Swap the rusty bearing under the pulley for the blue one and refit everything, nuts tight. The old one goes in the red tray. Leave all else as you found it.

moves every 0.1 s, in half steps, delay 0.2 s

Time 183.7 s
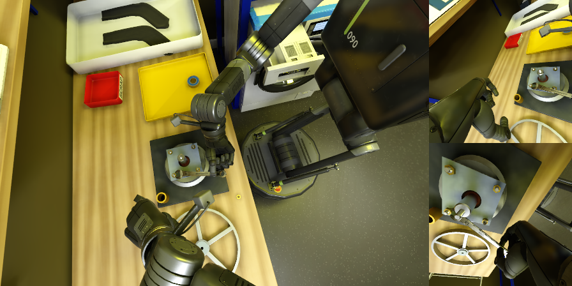C572 R493651272501533405521592532000t518539606i519552607m507545563r490543556l478542550e526633372 L462625247500600500585500447032t515486608i516421609m506457574r490460566l478461560e553563205

R492498499
R493496500
R494496502
R497498502
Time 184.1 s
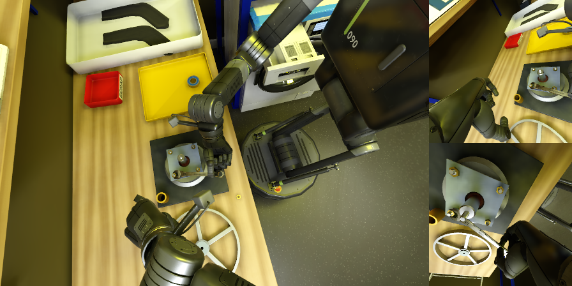C572 R491651271501533405521592532000t518539606i519552607m507545563r490543556l478542550e526633372 L462625247500600500585500447032t515486608i516421609m506457574r490460566l478461560e553563205

Rt504523485i506477477
hold
hold
R510496503
R519496506
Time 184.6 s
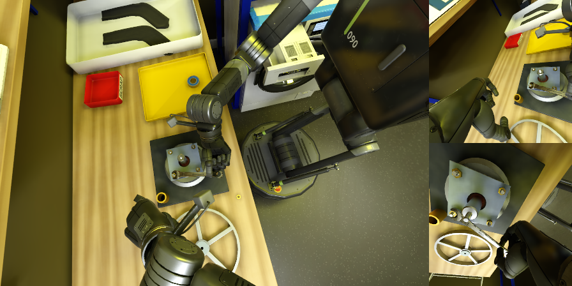C572 R490651271501533405521592532000t518539606i519552607m507545563r490543556l478542550e525632371 L462625247500600500585500447032t515486608i516421609m506457574r490460566l478461560e553563205

R523498508
R522498509
R515498506
R508498504
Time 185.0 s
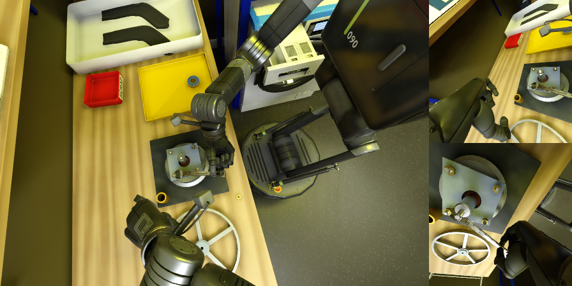C572 R494651272501533405521592532000t518539606i519552607m507545563r490543556l478542550e526633372 L462625247500600500585500447032t515486608i516421609m506457574r490460566l478461560e553563205

hold
hold
hold
R500498500
R496496498500502500500
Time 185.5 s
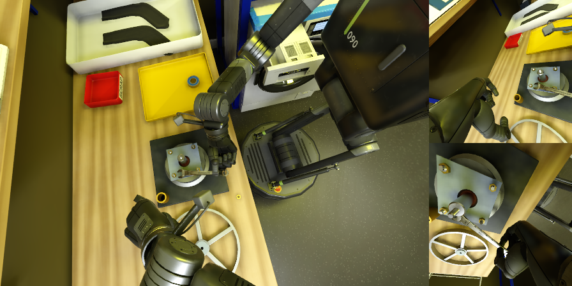C572 R495651272501533405521592532000t518539606i519552607m507545563r490543556l478542550e527634373 L462625246500600500585500447032t515486608i516421609m506457574r490460566l478461560e553563205

R493496498
R493496498498502501500
hold
R498498504
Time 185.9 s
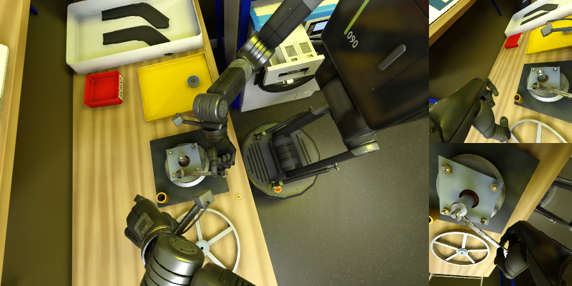C572 R494651271500533406522592532000t518539606i519552607m507545563r490543556l478542550e527634372 L462625247500600500585500447032t515486608i516421609m506457574r490460566l478461560e553563205

R499498506
hold
R498496501
R499498498
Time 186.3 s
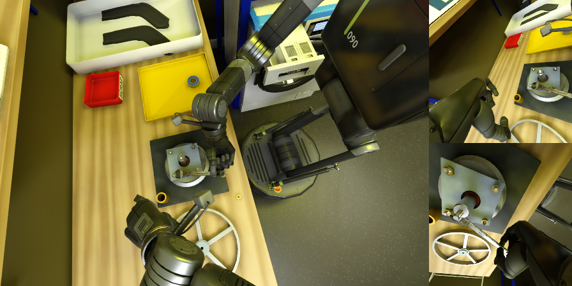C572 R493651272499532405521593531000t518539606i519552607m507545563r490543556l478542550e527634372 L462625247500600500585500447032t515486608i516421609m506457574r490460566l478461560e553563205

hold
R500498500
R498496501
R497496502
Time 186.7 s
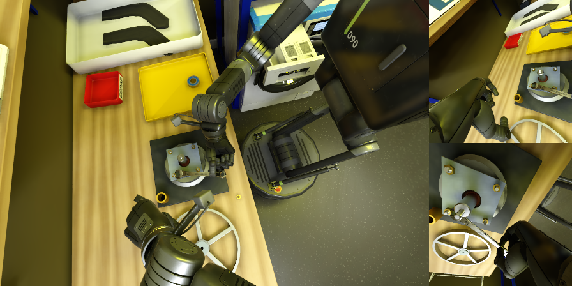C572 R493651271499532405521593531000t518539606i519552607m507545563r490543556l478542550e527634372 L462625246500600500585500447032t515486608i516421609m506457574r490460566l478461560e553563205

R495498504
R494498502
R494498502
R493498500
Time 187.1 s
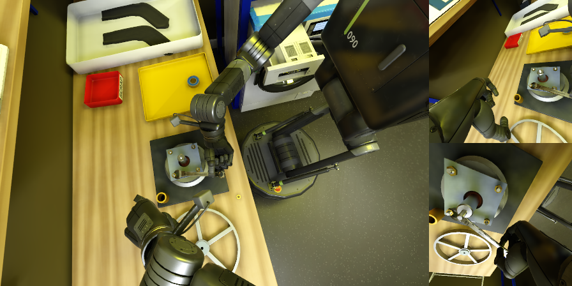C572 R492651271499532405521593531000t518539606i519552607m507545563r490543556l478542550e527633372 L462625247500600500585500447032t515486608i516421609m506457574r490460566l478461560e553563205

R493498500
R494496499
R496498501
R498498501
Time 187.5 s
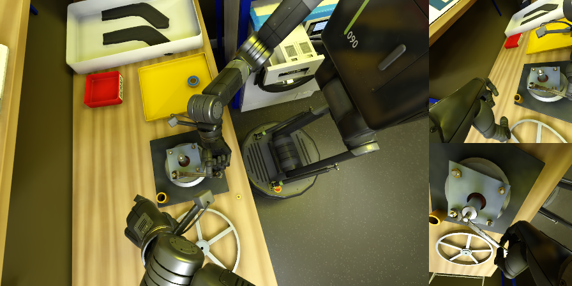C572 R490651271499532405521593531000t518539606i519552607m507545563r490543556l478542550e526633371 L462625247500600500585500447032t515486608i516421609m506457574r490460566l478461560e553563205

hold
hold
R502496509500496500500
R501496514500490500500
R500498520500482500500
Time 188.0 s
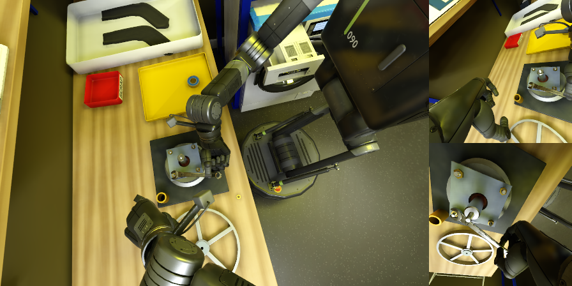C572 R490651270499532405521593531000t518539606i519552607m507545563r490543556l478542550e525632371 L462625247500600500585500447032t515486608i516421609m506457574r490460566l478461560e553563205

R499498526500478500500
R499498528500476500500
R498500534500476500500
R494498539501474502500
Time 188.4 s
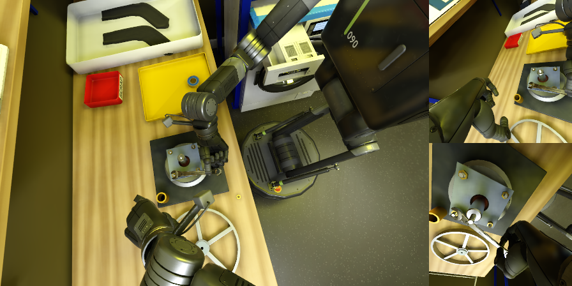C572 R490651273510532406518593533000t519539606i519552607m507545563r490543556l478542550e523631372 L462625246500600500585500447032t515486608i516421609m506457574r490460566l478461560e553563205

R493498540501474502500
R491498539500474500500
R489498536500476500500
R489498533500476500500e474478512
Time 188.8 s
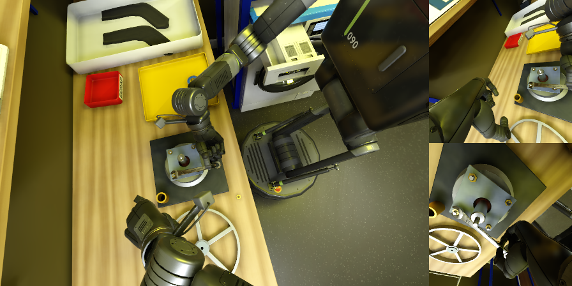C572 R490651278526532409512592536000t519539607i519552607m507545563r490543556l478542550e520629375 L462625246500600500585500447032t515486608i516421609m506457574r490460566l478461560e553563205

R488500531500476500500e469472515
R487500532500474500500e465466516
R485498531500476500500e470470510
R488498524500480500500e476476505
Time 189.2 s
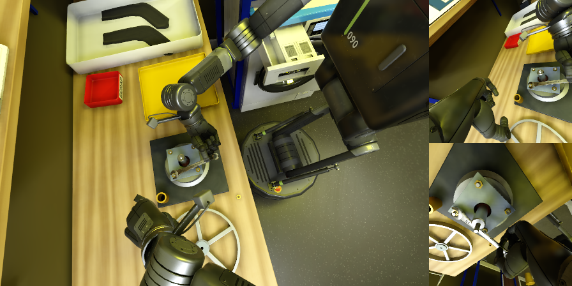C572 R489651284541532415506593537000t519539607i519552607m507545563r490543556l478542550e515625377 L462625247500600500585500447032t515486608i516421609m506457574r490460566l478461560e553563205

R492498516500486500500e482480503
R496498508501492502500e485484504
Re489486506
hold
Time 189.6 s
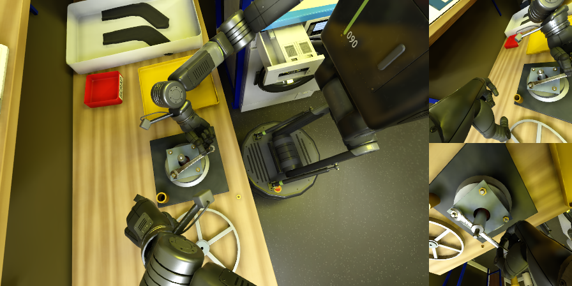C572 R487651289553532421501593538000t519539606i519552607m507545563r490543556l478542550e510620379 L462625247500600500585500447032t515486608i516421609m506457574r490460566l478461560e553563205

R501498504
hold
hold
hold
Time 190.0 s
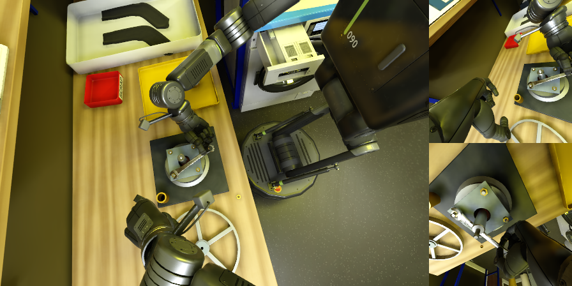C572 R486651289554533422500592538000t519539606i519552607m507545563r490543556l478542550e509618380 L462625246500600500585500447032t515486608i516421609m506457574r490460566l478461560e553563205

R506498498500504500500 Lt501494498i500505498
R512496499500508500500 Lt502489498i501511498
R518494507500508500500 Lt501489499i501510499
R521492519 Lt501490500i501510500
R520480517 Li501505500
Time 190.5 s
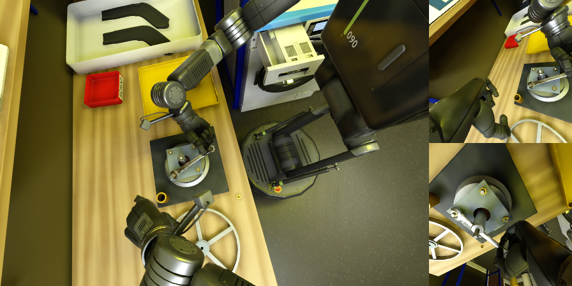C572 R487651288552533421500592538000t519539606i519552607m507545563r490543556l478542550e509619380 L462625246500600500585500447024t516480607i516426608m506457574r490460566l478461560e553563205

R517470513498502501500 Li501504500
R524474502497506502500 Lt500504499
R536488495497510502500 Lt500502498i501505498m500500499r500500499l501500499
R554498490496514505500 Lt500499500i499501500m500500501r500500501l501500500
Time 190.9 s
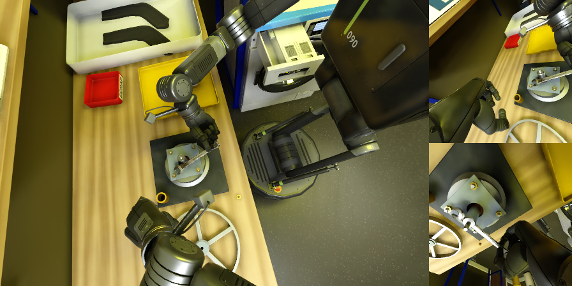C572 R491647291550533420501592538000t519539606i519552607m507545563r490543556l478542550e511620384 L462625247500600500585500447009t517470607i518435608m506457574r490460566l478461560e553563205

R566504488495518506500 Lt500497500i499499500m500500501r500500501
R567506490496518508500 Lt500499500i500500501r500500501
R558504497496514508500 Lt500499500i500499500
R532502516498504511500 Lt500499500
